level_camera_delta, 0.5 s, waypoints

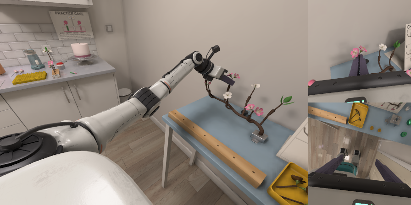R 278 99 -61, 0 100 0, 65 0 -76, 128. L 398 256 592, 87 47 15, 24 -14 -96, 3. Base. Camera 446, 0 54 84, 100 0 0

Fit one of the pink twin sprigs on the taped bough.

R500500500 L500501500500501501517 B500500500
